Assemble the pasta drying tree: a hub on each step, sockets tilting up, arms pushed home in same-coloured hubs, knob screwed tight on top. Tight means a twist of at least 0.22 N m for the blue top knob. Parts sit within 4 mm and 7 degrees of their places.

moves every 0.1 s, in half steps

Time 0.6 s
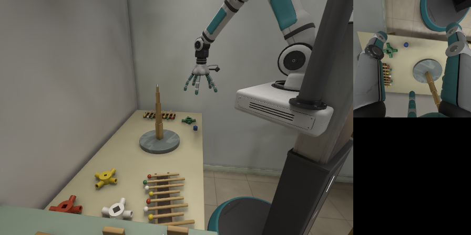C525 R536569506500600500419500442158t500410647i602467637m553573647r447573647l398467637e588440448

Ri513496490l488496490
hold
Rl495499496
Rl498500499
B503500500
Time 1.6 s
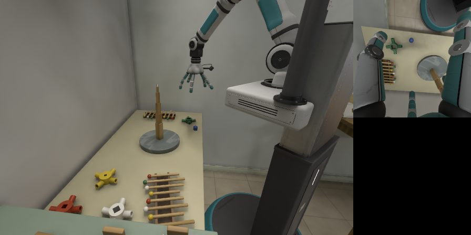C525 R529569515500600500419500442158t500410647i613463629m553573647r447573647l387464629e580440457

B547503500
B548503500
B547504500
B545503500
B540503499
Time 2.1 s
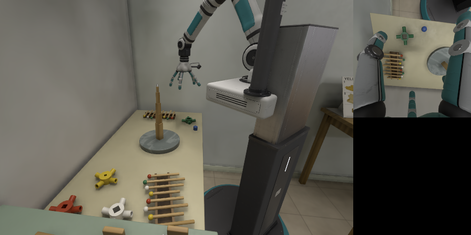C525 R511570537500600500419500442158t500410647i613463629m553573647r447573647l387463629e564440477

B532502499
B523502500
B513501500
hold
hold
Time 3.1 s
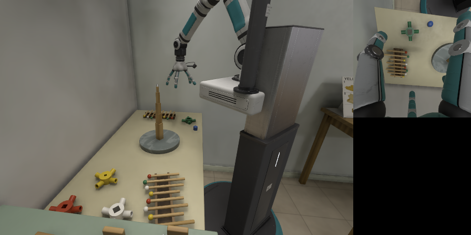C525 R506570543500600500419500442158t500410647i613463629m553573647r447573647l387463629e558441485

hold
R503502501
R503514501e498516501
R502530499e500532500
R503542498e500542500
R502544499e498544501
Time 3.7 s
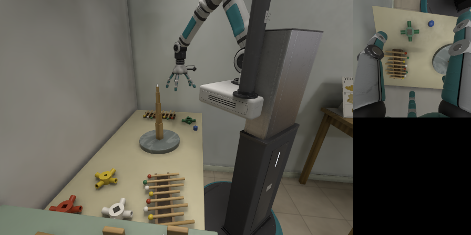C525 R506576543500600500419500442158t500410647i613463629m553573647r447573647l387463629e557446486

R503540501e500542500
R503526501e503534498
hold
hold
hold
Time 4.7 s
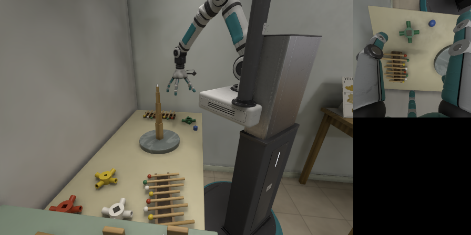C525 R506582543501600500416501445158t500413647i613463629m551571647r449571647l387463629e557453486

R504504502496532493500t500510500m494492500r506492500
R505506504495544489500t500510500m494491500r506491500
R506508506496556486500t500507500m493491500r507491500
R508514509496566486500t500505500m494491500r506491500
R507520512497570483500t500505500m493491500r507491500
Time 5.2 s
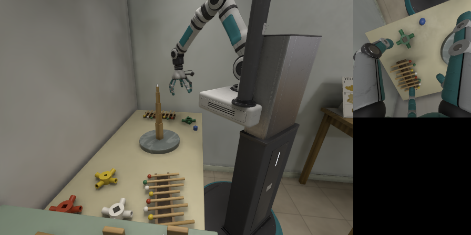C525 R507584545510599493401509487128t500426647i613463629m542557647r458557647l387463629e553457490

R508528516496570482500t500506500m493491500r507491500
R507536519496568482500t500507500m493491500r507491500
R509546525496570482500t500508500m493491500r507491500
R509554530495572480500t500508500m493491500r507491500
R508564532493572478500t500508500m493491500r507491500
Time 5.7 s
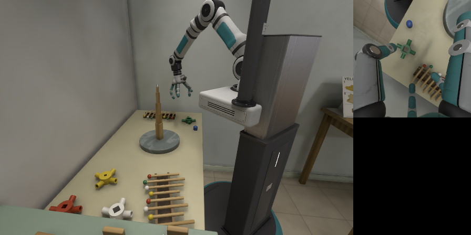C525 R509595550519596479417527548099t500437647i613463629m532545647r468545647l387463629e546469503

R507572534493570478500t500508500m493490500r507490500
R505574527495566480500t500508500m493490500r507490500
R504570521496560482500t500509500m493490500r507490500
R498570513497554483500t500510500m493490500r507490500
R497572507496546486500t500511500m493490500r507490500
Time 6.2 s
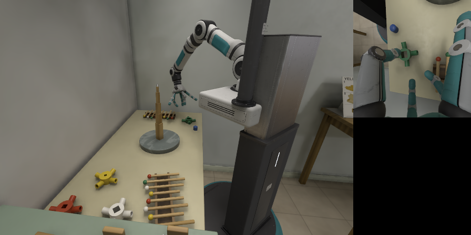C525 R510613556520591463459542581071t500448647i613463629m523532647r477532647l387463629e541490518

R500566496496532490500t500512500m493490500r507490500
R506554487497516495500t500512499m496495499r504495499
R507536484500506500500t500512499m496495499r504495499
R507522489t500511500m497496500r503496500
R504508495t500511500m498497500r502497500
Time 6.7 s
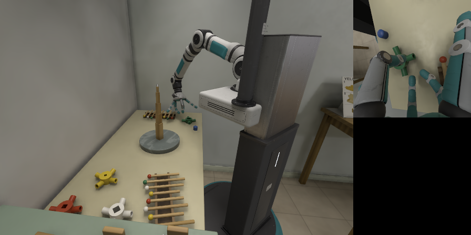C525 R510628554517589457480546587040t500467646i613463629m515521647r485521647l387463629e540499522

Rt500503499i499500501m498496499r502496499
Rt500513494i496501503m492489494r508489494l502501502
Rt500502500i499500500m500499500r500499500l500501500
Rt500502499i499500500m499498499r501498499
Rt500508497i498501502m496495497r504495497l502501501
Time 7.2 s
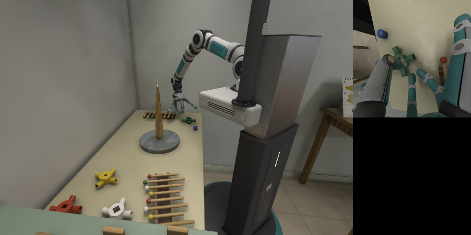C525 R510628554517589457479546587025t500477645i611464630m512516645r488516645l388464630e540499522

Rt500499502i502500499m502504502r498504502l499499499
Rt500501500i501500500m499500500r501500500l500499500
Rt500494504i502499498m505506503r495506503l498499498
R504498500t500497502
hold
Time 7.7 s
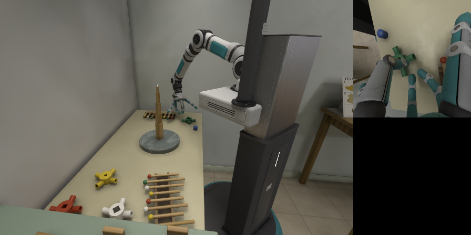C525 R510628554517589457479545587028t500476646i611464631m513517646r487517646l388463630e540499522

Ri503499497m501502501r499502501
hold
Ri504499496
hold
R504498500
Ri503499497
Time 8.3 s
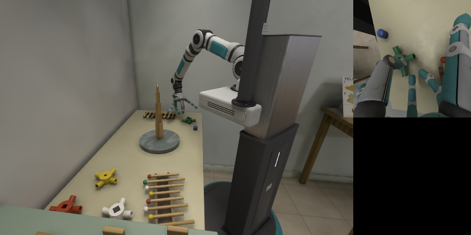C525 R510628554517589457479545587032t500476647i611464631m514519647r486519647l387463629e540499522

hold
hold
hold
R504506495
R506516491
R508530483
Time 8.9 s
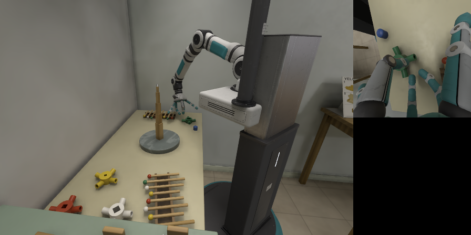C525 R511630553517589457479545587032t500476647i612464630m514519647r486519647l387463629e540500522

R510542478
R511546476
R511542479
R508530483
R505518490t500503500i501500499m499498500r501498500
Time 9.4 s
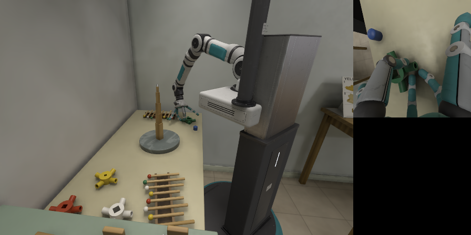C525 R513641548517589457479546587032t500476647i612464630m514519647r486519647l387463629e538505523

R502508496t500506500m497496500r503496500
R503502498499502498500r503496500
Rt500506500m497497501r503496500
R502500499500500500500t500501499m500501500r503496500
Rr503496500
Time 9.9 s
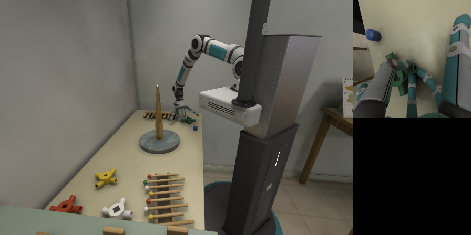C525 R513642548517589457480546587021t500481648i611464631m511515647r489514647l387463629e538505523

Rt500500499r503496500
Rt500502499m500501500r501499499
Rt500515492i501500499m493491495r506491493l502501503
Rt500527484i498500502m487482488r512483486l504502504
Rt500533476i495501504m483476481r517476479l506502505
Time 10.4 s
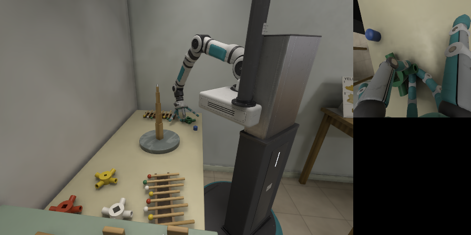C525 R513642548517589457480546587016t500482646i610465632m509514645r492512646l389464630e538506523

Rt500531477i494502505m486478482r515476480l506502505
Ri493502505l506502505
R502496499i494502505m488478483l506502505
R502490499i494502504l506502504
R502482499i494502504r513475480l506502504
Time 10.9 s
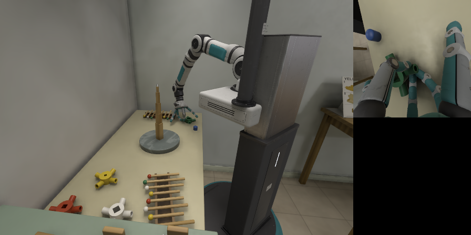C525 R513641547517589457480546587014t500483646i601467639m508513644r494512645l397467638e538505523

R502468499i496501502l506502504
R502458499i496501502l507502504
R503462501i496501502m488477483r512475480l507502504
R503474501i496502502l506502503
Ri496502502m489477483l506502503
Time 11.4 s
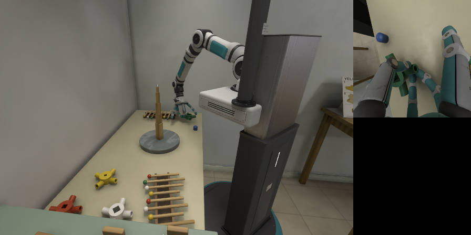C525 R513633547517589457480546587014t500483646i594469643m508513644r493512645l407470643e539499521

hold
R502498499i496501502r511474480
hold
R502496499
R500490496
R499482491
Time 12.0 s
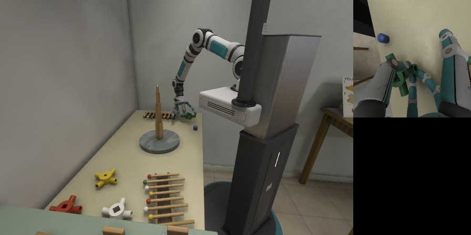C525 R513633547517589457480546587014t500483646i590471645m508513644r493512645l411471645e539498521

R495466484501500502500
R490450476502502503500
R486430466
R485414460504502502500m490477483r510474480
R480400453504504502500
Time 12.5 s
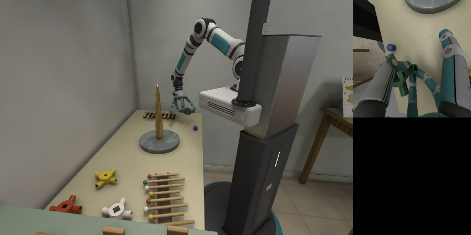C525 R510618540515590459480543588014t500483646i589471645m508513644r493512645l411471645e541483513

R477390448502504503500
R478386445502504503500
R478386445502504503500
R475386445502506503500r509473481
R475388445502508503500
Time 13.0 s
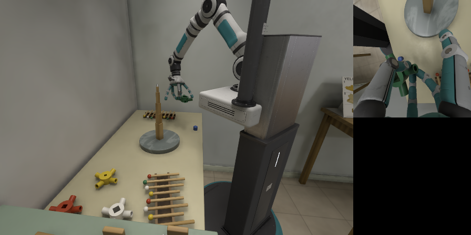C525 R503588526510592462483539590014t500483646i589471645m508513644r493512645l411471645e548462494

R471390442501512502500
R469392442499516503500m491477484
R466396441498520501500
R463402441497526499500
R461416442494530499500
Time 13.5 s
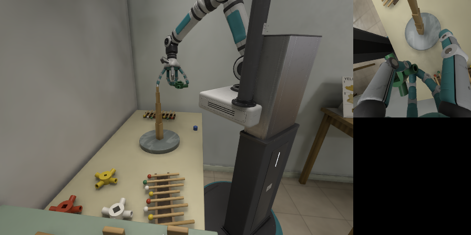C525 R493560510503592462498538592014t500483646i589471645m508513644r493512645l411471645e558450477

R459430445493534497500
R453444447491542496500
R447452446487550494500
R441458440485552491500
R439462436488550491500m492477485r508473481
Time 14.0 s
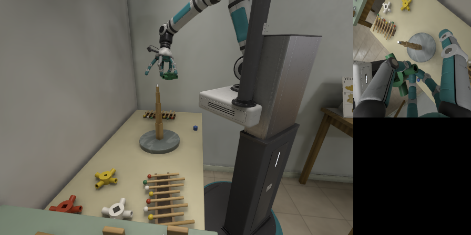C525 R479545495491589455536545582014t500483646i589471645m508513644r493512645l411471645e561447470

R446478439494536494500
R455492450499518498500
R468510463503506501500
R481522477504500502500
R494524490
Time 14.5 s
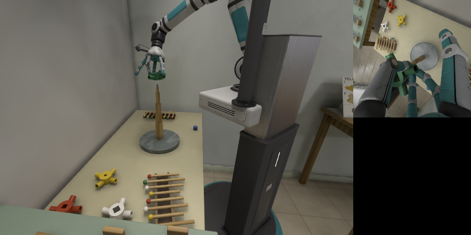C525 R467545483485589457550544574014t500483646i589471645m508513644r493512645l411471645e559447467

R501518497
R504508500
Rt500531477m493476485r507473481
R504498500
hold
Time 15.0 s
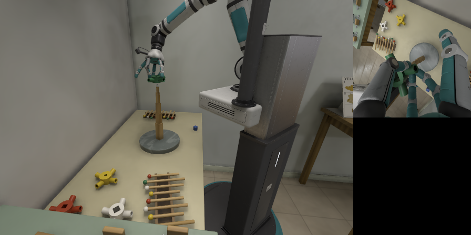C525 R467548482485589457550545574014t500483646i589471645m508513645r492512645l411471645e558447468

hold
R504504500501498502500
R506514499502496503500
R504532500
R503550501501498502500
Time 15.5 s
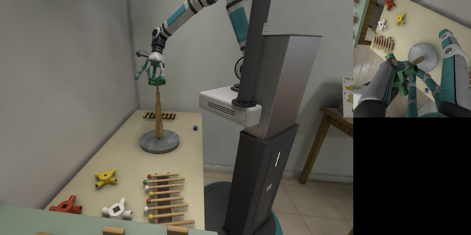C525 R467553482485589457548545576014t500483646i589471645m508513645r492512645l411471645e557448468

R503568501
R503576498
R503580498
R504580500
R503578501
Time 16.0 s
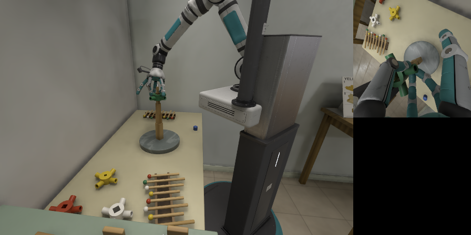C525 R467574482485589457547545576014t500483646i589471645m508513645r492512645l411471645e548453473

R503578501m494476485r506473482
R503570498
R504560500
R504540500
R503524501
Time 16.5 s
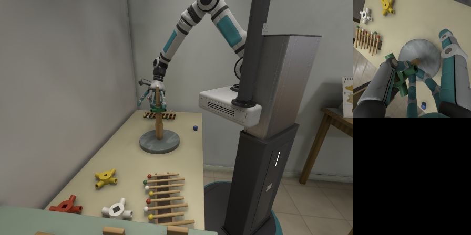C525 R467590482485589457547545576014t500483646i589471645m509513645r492512645l411471645e539459477

R502508499
hold
hold
R503502501
R502506499500502500500
R502506499
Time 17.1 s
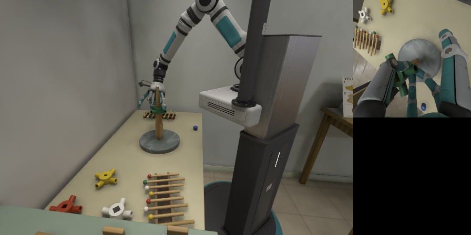C525 R467592482484589457548544576014t500483646i589471645m509513645r492512645l411471645e538460478

R502502499
R503502498t500531476m495476485r505472482
R506502499
hold
R504500502
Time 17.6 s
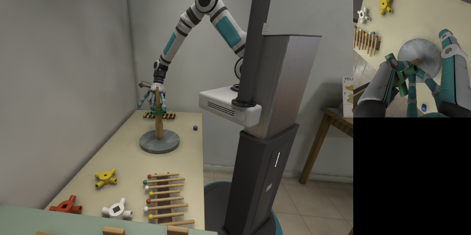C525 R467593482484589458548544576014t500483646i589471645m509512645r492511645l411471645e537461478

R501502502
R500504500
hold
R503500498
hold
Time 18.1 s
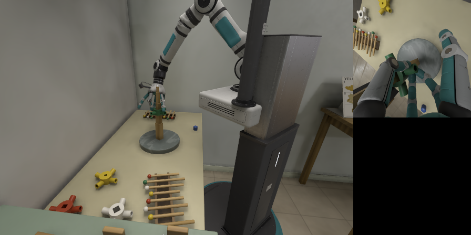C525 R467594482484589457548544576014t500483646i589471645m509512645r492511645l411471645e537461479

hold
R503498501
hold
R503500501
R502506499
R502516499
R503532501
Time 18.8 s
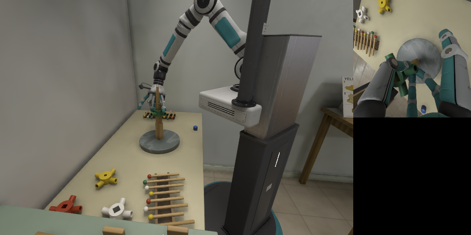C525 R467596482484589458548544576014t500483646i589471645m509512645r492511645l411471645e535462479

R503546501m496477485r504473482
R503548498
R503542498501500502500
R503528501
R503516501
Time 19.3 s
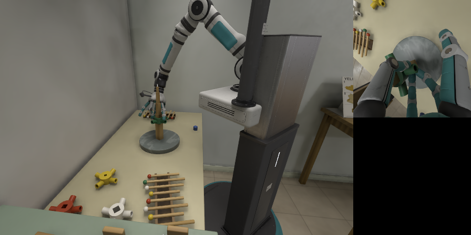C525 R467607482484589458548545576014t500483646i589471645m509512644r492511645l411471645e530468482

R502506499
hold
hold
R503498501500502500500t500525483m494484490r506480487
Rt500509495m499494497r501493496
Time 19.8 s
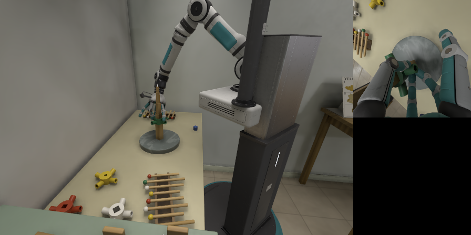C525 R467609482484589458548545575015t500482646i589471645m509512644r492511645l411471645e529469482

Rt500499500m501500500r499500500
Rm501500500r499500500
Rm501500500r499500500
R502498499500498500500t500500499m501500500r499500500
R504490502t500498499m502502499r498502499
R508478509t500495499i508498496m504505500r494506500l492497496
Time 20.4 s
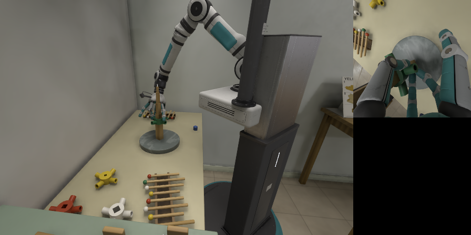C525 R467609482484589458548544576019t500479646i589471645m510514645r491513646l411471645e529469482

R511460517t500494500i513496492m505507501r493508500l487496492
R512448523t500497501i515495491m504505502r495506502l484495490
R510454520i513496491r498503501l487496491
R507470515i511496491l490497493
R503486505i508497493l492497494
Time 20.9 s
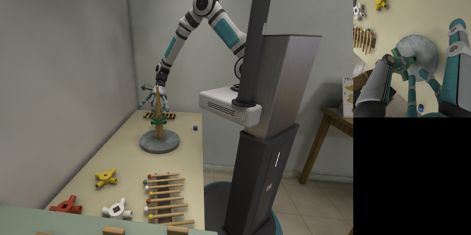C525 R469598487484589458548545576034t500475647i607465635m515520646r485520646l393465634e536463482

R503494501i506498495l494498495
hold
hold
R502490499499498503500t500501500m499499500r501499500
R502480499498496504500t500504498m499498499r502498499
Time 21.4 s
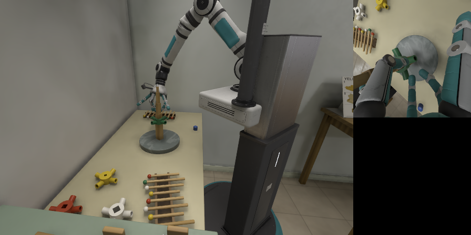C525 R469597487484589457547545576033t500475647i613463629m514520646r485520646l388464630e536463482

R501460497496494505500t500501500m500499500r501500500
R500442496495490508500
R498422497494486509500m500500501r500500501
R497406495493484511500
R496388493491480515500
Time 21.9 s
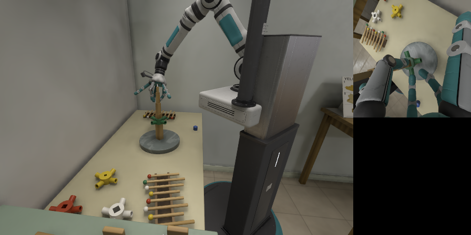C525 R468577486482585451534553578032t500476647i613463629m514519647r486519647l388464630e544457479

R495378492489478516500
R494380490489478516500
R494388487489480516500
R493406481490482514500
R490424473490486511500
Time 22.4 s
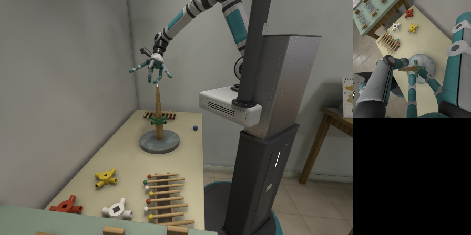C525 R466549482480578440511563577031t500476647i613463629m514519647r486519647l388464630e553450473

R488446462491488508500
R485462453492488505500
R482482441492490503500
R478500431493492500500
R477522422493494497500
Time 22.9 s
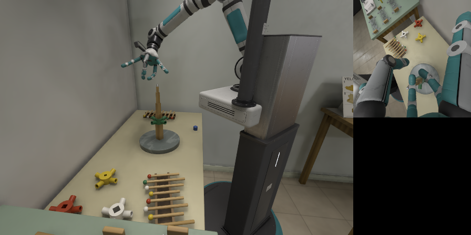C525 R460543467484573433503568573031t500476647i613463629m514519647r486519647l388464630e552450470

R476540416494494494500
R476558409495496492500
R474570405496500490500
R475576407498500489500
R476578409498500489500
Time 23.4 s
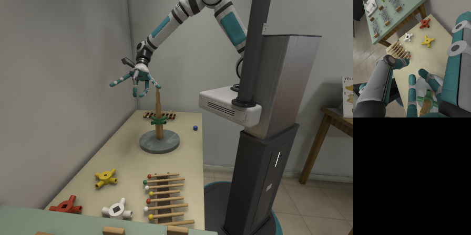C525 R453561442493572431507570571031t500476647i613463629m514519647r486519647l388464630e540456466

R476582409498500489500
R478582408500500488500
R477580406501500490500
R477580406503500493500
R479580405506498494500
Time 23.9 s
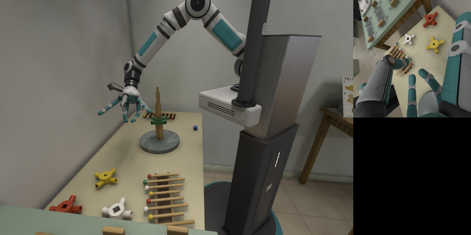C525 R446583417501573431513568572031t500476647i613463629m514519647r486519647l388464630e523468458

R479578405506496494500
R480576404507496496500
R479574402509494499500
R482570398513492502500
R482568396517488504500
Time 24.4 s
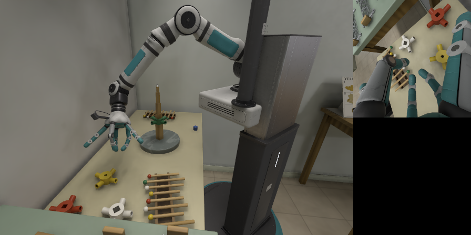C525 R440604391507579439510561579031t500476647i613463629m514519647r486519647l388464630e511484443

R484566395519486507500
R485566396520484509500
R487560404519484507500
R490554416516488507500
R496550437510492505500
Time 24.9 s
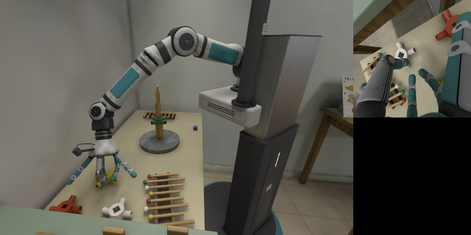C525 R436621366510588454496547588031t500476647i613463629m514519647r486519647l388464630e507503425

R500544458505496504500
R502532477
R503520489
R502508496
hold
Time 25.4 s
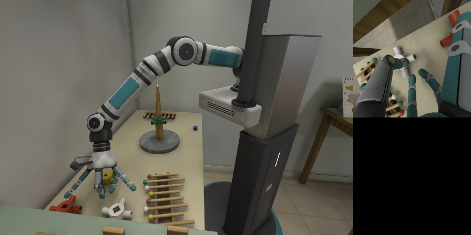C525 R436628361510589455495546589031t500476647i613463629m514519647r486519647l388464630e506511420

hold
R503498501
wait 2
R503506498
R503514493
R505530485
R506540480
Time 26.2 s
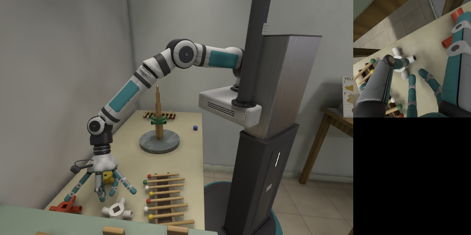C525 R437632359510589455495546589031t500476647i613463629m514519647r486519647l388464630e506514419

R507546477
R505540478
R505530485
R504518491t500502500m498498500r501498500
R503506498500500500500t500505500m496496500r503495500
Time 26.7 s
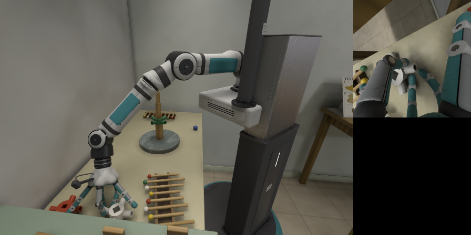C525 R438642354510589455495546589030t500476647i613463629m513518646r486519647l388464630e506524416

Rt500505500m497497500
R503500501t500505500m497497500r503496500
Rt500501500m497496500r504495500
Rm501500500r504495499
Rm501501500r504495499
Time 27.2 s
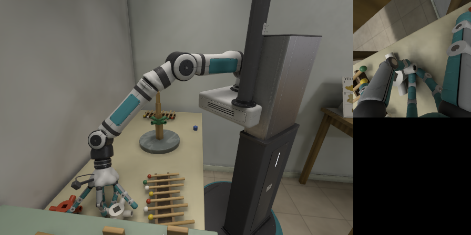C525 R438642354510589455495546589020t500480647i613463629m510514647r490513647l388464630e506524416

Rt500503499m499499499r501498499
Rt500516492i499500501m492489494r507490494l501500500
Rt500528482i496501504m486481486r513481485l503501503
Rt500534475i493502506m483476480r517475478l506502505
Ri493503506r516475478l506502505
